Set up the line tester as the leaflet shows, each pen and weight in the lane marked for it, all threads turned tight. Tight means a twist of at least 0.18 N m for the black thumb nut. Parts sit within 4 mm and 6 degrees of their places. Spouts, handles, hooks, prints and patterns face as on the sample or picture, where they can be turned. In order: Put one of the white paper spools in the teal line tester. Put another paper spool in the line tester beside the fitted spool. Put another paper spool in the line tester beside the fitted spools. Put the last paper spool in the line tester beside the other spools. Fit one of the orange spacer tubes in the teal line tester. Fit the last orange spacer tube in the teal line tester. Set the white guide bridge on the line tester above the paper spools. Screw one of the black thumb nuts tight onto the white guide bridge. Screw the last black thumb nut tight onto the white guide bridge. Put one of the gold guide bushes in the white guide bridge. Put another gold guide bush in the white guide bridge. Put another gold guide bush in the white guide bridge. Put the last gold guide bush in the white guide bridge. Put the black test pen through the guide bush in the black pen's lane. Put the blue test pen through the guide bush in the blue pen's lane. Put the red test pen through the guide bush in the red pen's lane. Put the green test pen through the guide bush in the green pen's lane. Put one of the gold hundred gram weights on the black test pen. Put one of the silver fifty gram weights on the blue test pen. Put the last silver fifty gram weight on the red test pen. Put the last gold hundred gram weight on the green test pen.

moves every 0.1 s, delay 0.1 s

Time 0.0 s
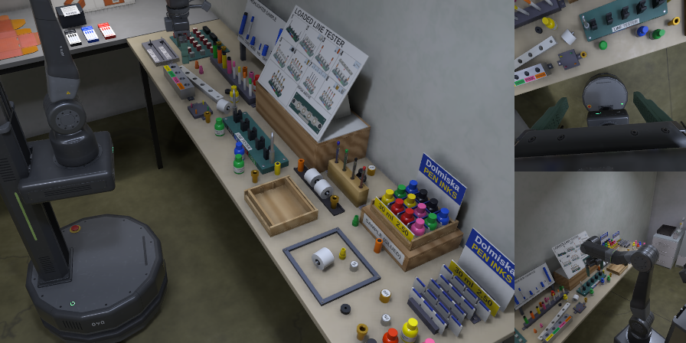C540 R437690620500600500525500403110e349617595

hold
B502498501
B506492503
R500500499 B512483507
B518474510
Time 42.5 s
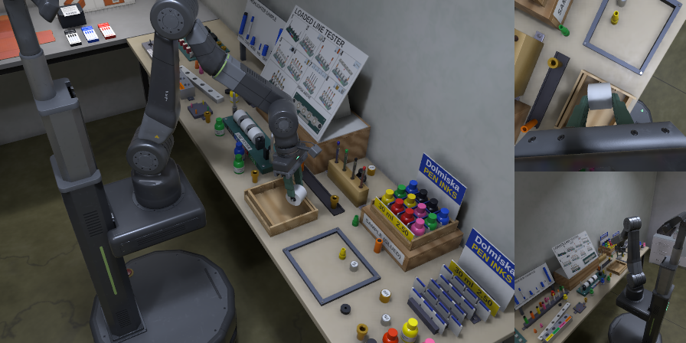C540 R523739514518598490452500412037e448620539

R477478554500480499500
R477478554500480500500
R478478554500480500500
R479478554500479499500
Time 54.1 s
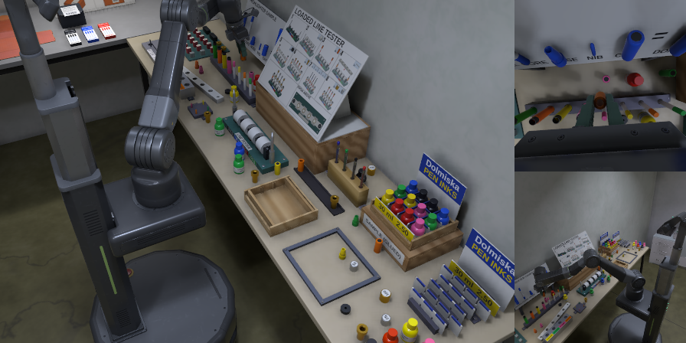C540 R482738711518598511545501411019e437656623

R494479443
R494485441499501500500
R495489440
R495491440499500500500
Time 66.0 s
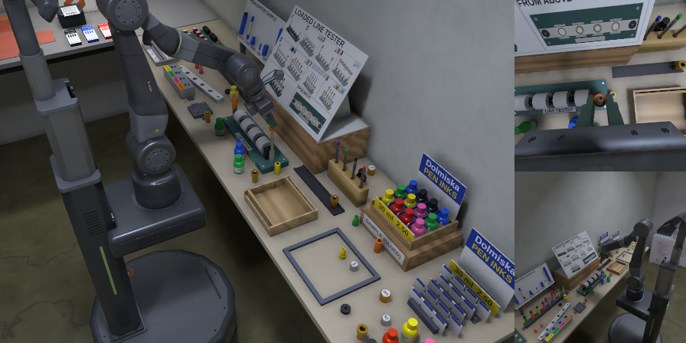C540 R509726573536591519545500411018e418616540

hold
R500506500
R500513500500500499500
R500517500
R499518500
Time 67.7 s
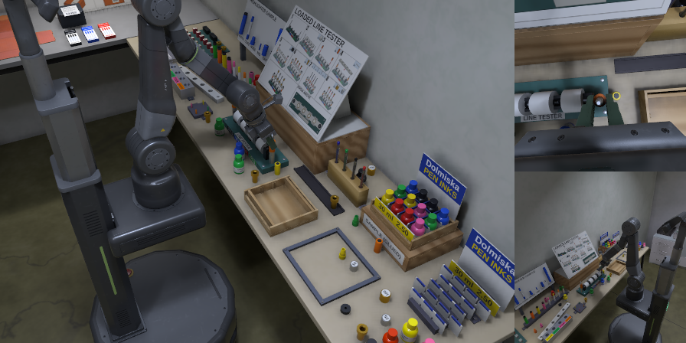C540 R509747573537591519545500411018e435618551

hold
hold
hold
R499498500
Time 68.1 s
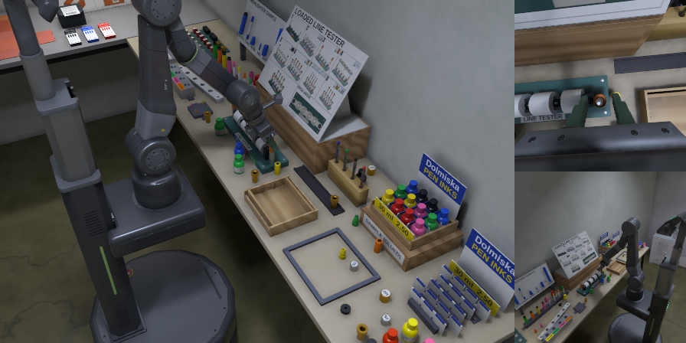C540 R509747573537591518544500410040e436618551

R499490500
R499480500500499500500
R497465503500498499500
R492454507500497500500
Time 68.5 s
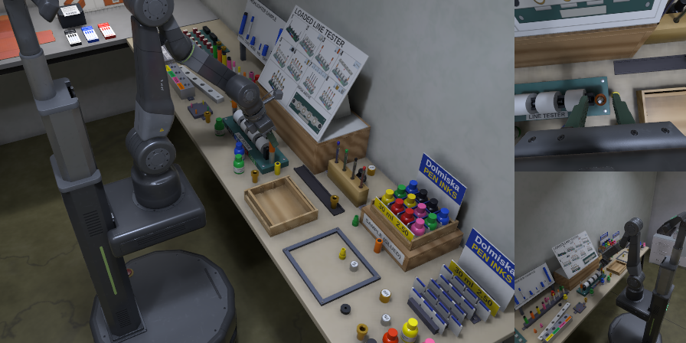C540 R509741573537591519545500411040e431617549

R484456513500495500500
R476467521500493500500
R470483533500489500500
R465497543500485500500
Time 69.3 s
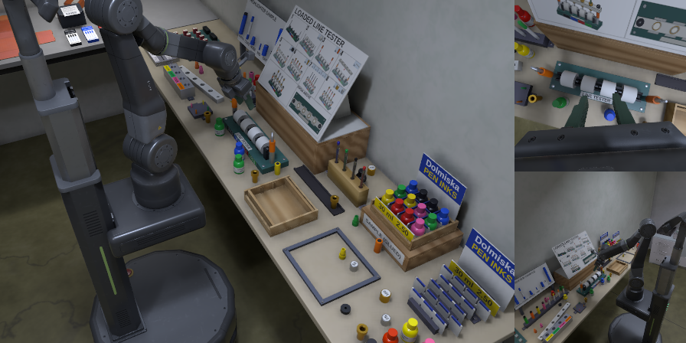C540 R486726602528591530575499433040e414616535

R470506559501476501500
R471506558501475501500
R472506558501475500500
R472506559500476500500
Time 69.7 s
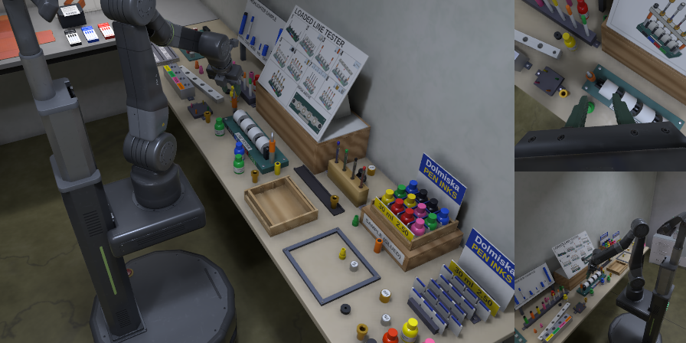C540 R474728627516591538593499464040e420616545

R472505559500476501500
R472506559500476501500
R473507558501476501500
R473507557501476501500
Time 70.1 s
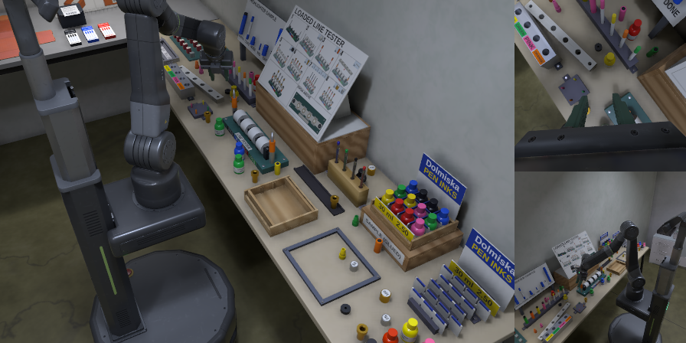C540 R462730652502592540600499498040e425618562

R473509557501476500500
R473511557500476500500
R474514556500476501500
R475517554500478501500
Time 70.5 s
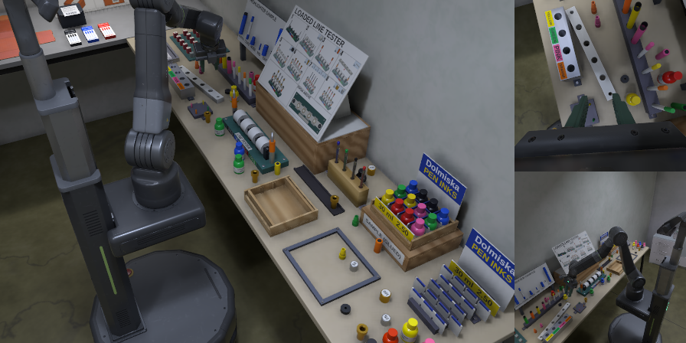C540 R450734676487592538595500533040e427625582

R476522552501481500500
R477527549501485500500
R481534542501489500500
R486539532501493501500
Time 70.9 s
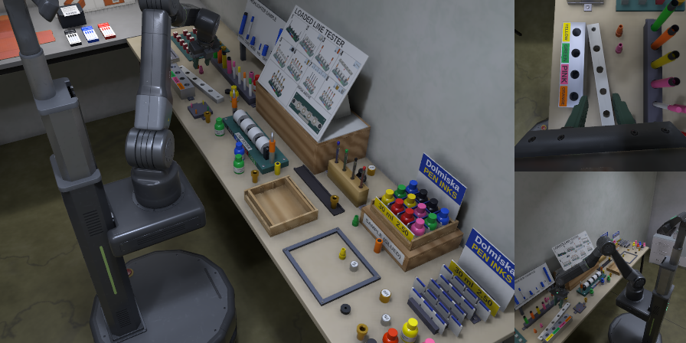C540 R440744698478592533583500556040e427636603

R492535518
R498525507500499500500
R500512501
hold
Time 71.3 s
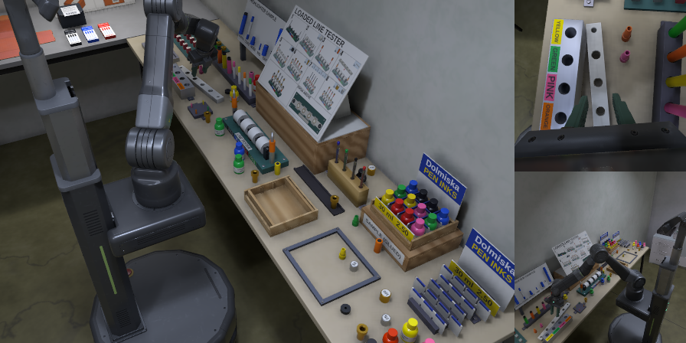C540 R437757705476592531580500560040e427646615

hold
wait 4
R500498498
hold
hold
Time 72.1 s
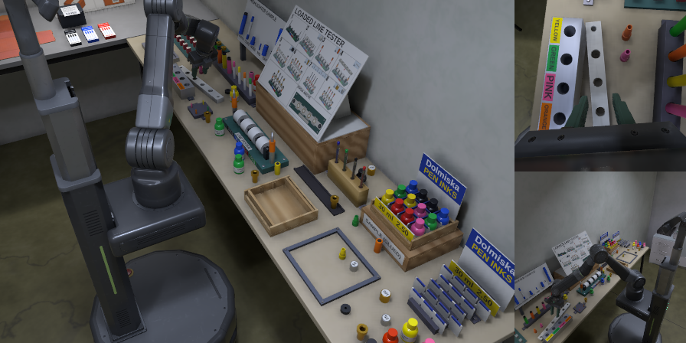C540 R437757705476592532580500560040e427647616

hold
R499507499501500500500
R498515499
R497521499
R498522500501500500500
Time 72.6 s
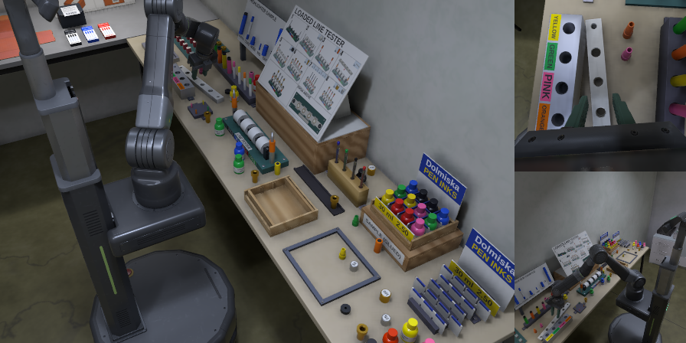C540 R436760705476591532580500560040e427648617

R499518500
R500513499
R500506499
hold
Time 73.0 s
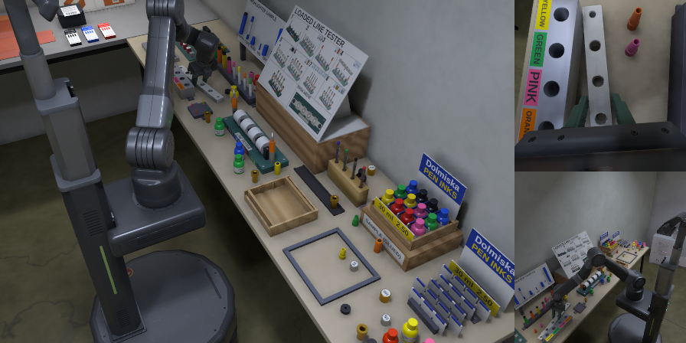C540 R436768706476591533580500560040e428652621

hold
R500499498500500500486
hold
hold
hold
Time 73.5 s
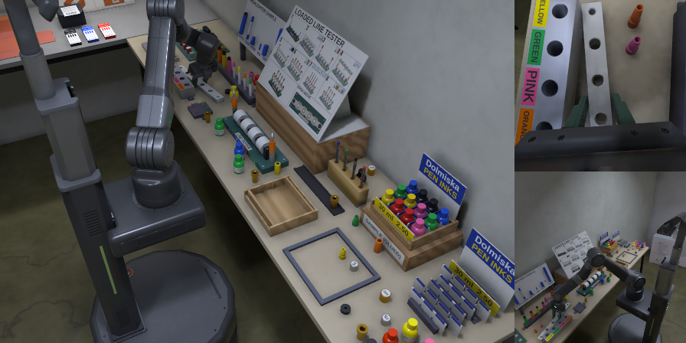C540 R436769705476591533580500560040e428652621

hold
hold
R499498499
R500490499
R500479499500500500504
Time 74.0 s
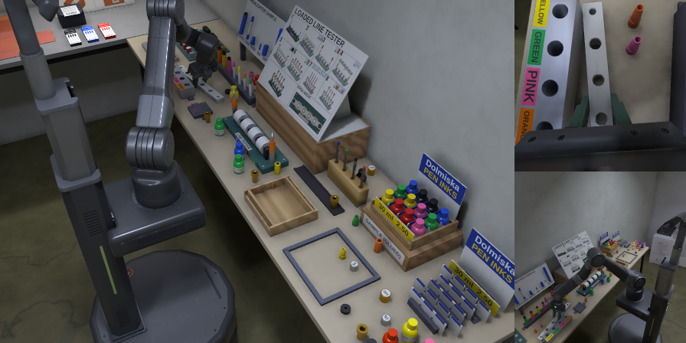C540 R436769705476591533580500560034e428652621

R501461498
R502448495501500500500
R507442487
R513445477
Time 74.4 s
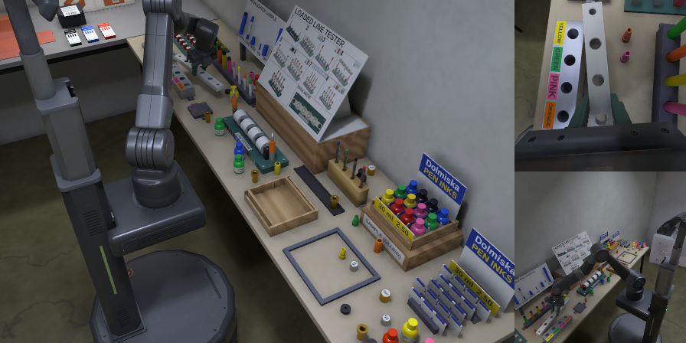C540 R437752704476591533580499560034e427645614

R519453466500502500500
R523461457
R527470451500503500500
R529478448500503501500
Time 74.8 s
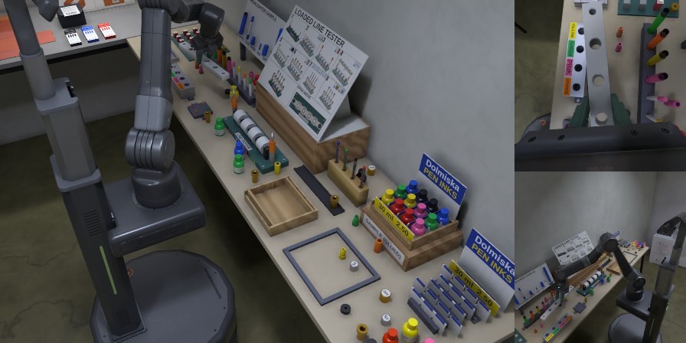C540 R445733689477591534581499558034e429632597

R530486446500503501500
R531490445500503500500
R531494445499503500500
R531496445499503500500
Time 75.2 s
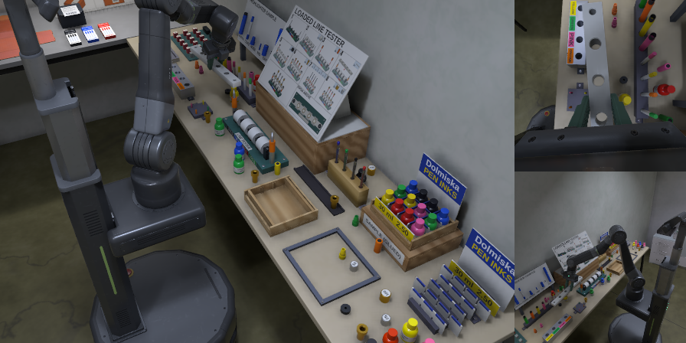C540 R459728666478591535584499554034e431624579

R531498445500504500500
R532499444500504500500
R532500444499503500500
R532500444499503500500
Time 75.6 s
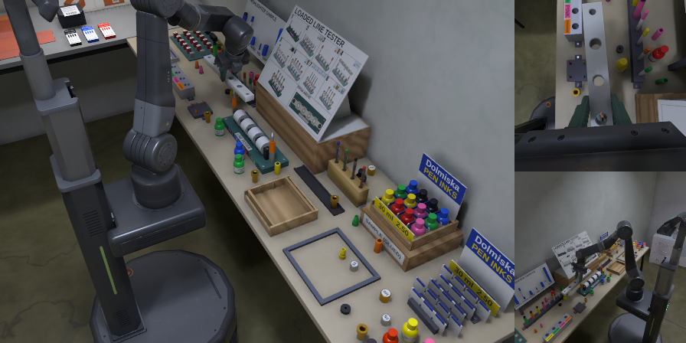C540 R472727643479591536587500550034e433620566

R531500444500503500500
R531501444500503499500
R530503447
R527505452499501500500
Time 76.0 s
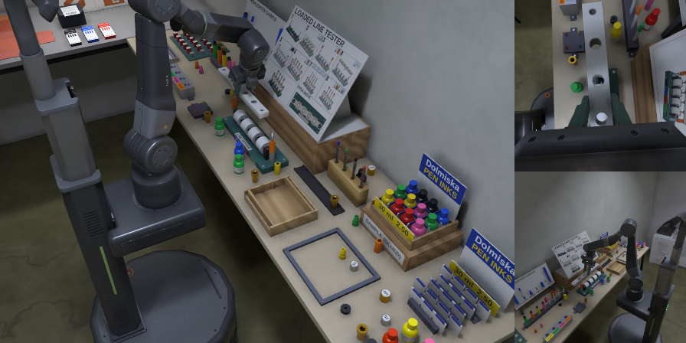C540 R485727619481591537589500546034e433618557

R520508465
R512510479500501500500
R505507491
hold
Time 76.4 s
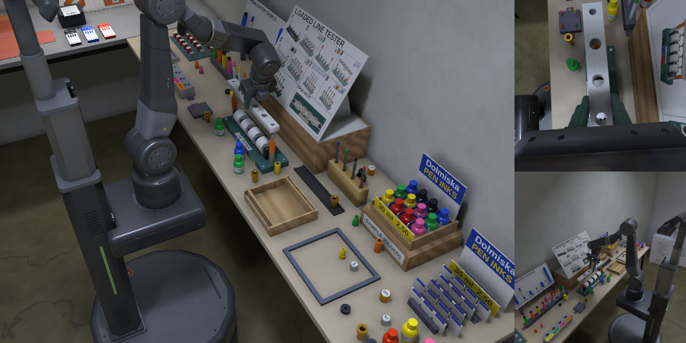C540 R493731606481591537589500545034e437619554

R500499499
hold
hold
R499501500
R499503500
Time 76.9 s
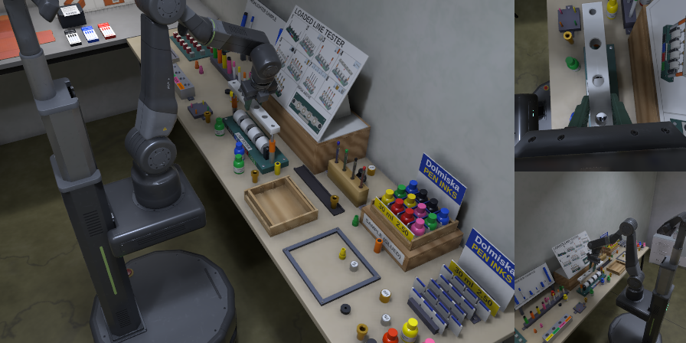C540 R493731606481591537589500545034e437619554

R499504500
R499504499
R499504499
R500504499
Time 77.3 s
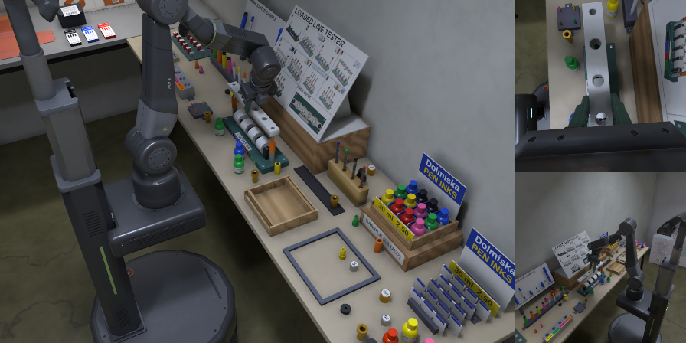C540 R493733606481591537589500545034e438619555

R500504500
R499504500
R499504500
R499504499
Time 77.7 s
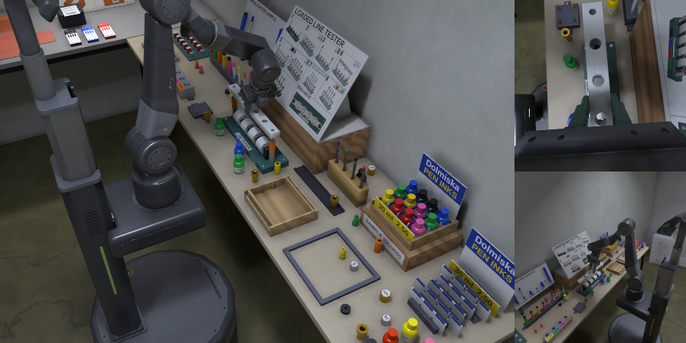C540 R493736606481591537589500545034e440619556

R499504499
R500505499
R500505501
R500505501
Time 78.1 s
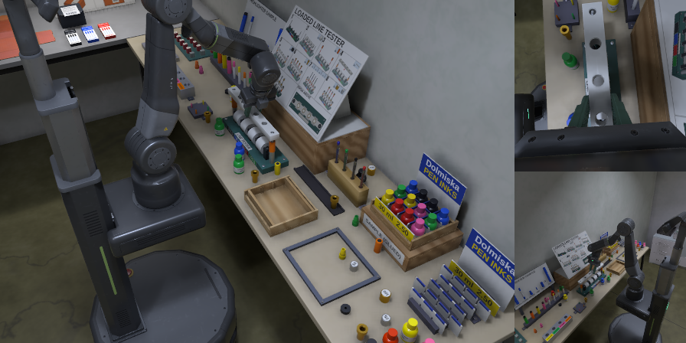C540 R492738606481591537589500545034e441620557

R500504501
R500504501
R500504501
R500504501
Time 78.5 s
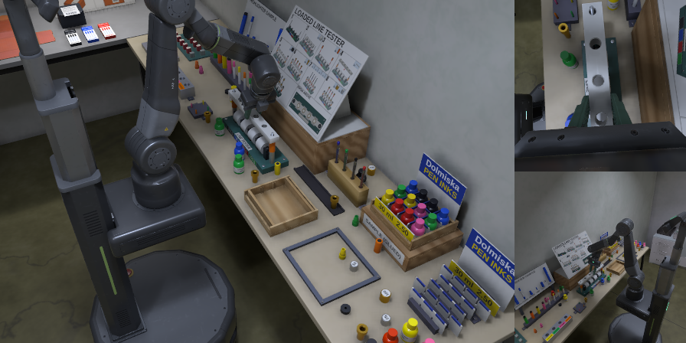C540 R492740606481591537589500545034e442620558

hold
hold
R500499500500500500500
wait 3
R500500500500500500510
R500500500500500500507
hold
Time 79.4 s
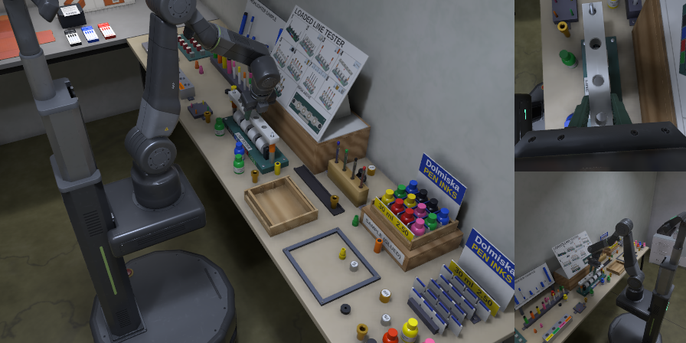C540 R492741606481591536589500545034e443621559

hold
R499499500
R499492499
R500485499
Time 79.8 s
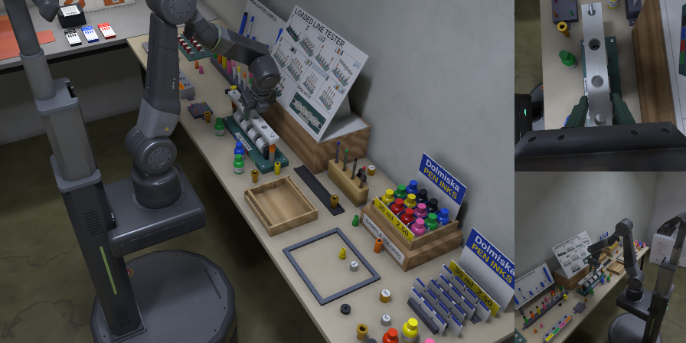C540 R493741606481591536589500545041e443621559

R498480507
R494479519500499499500
R488483533499495499500
R484488545497491498500
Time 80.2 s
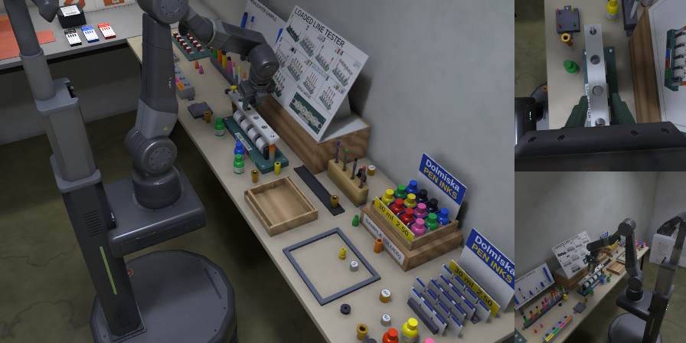C540 R491733611482592536589500546041e438619557

R482493552495486497500
R482495554494482496500
R482496553494480495500
R482497553495480495500
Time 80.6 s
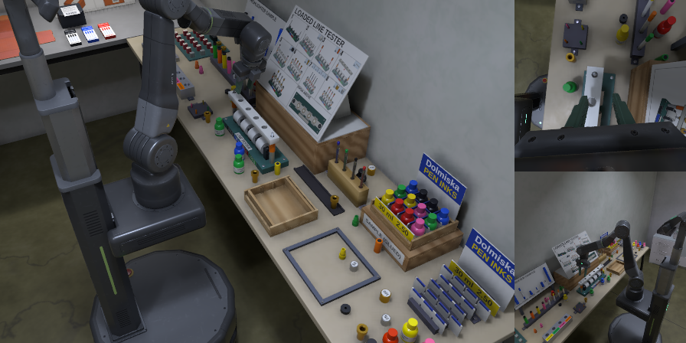C540 R484730633480595524576500565041e438621566

R482497553495480494500
R483498553495479494500
R484501553496479493500
R484505552497479493500
